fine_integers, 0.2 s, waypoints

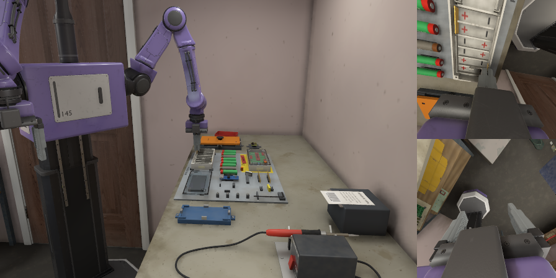R 415 -280 229, 0 0 -100, 0 -100 0, 94. L 218 446 50, 0 0 -100, -77 -64 0, 1. Base. Camera 1125 -410 439, -67 69 -27, 72 70 -1
41516,-27972,22920,31409,1,1,9400,21845,44606,4960,28436,-13327,-42,52,0,0,0

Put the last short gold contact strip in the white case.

41482,-28043,22901,31412,0,1,9400,21854,44754,4747,28482,-13266,39,172,1,-1,1
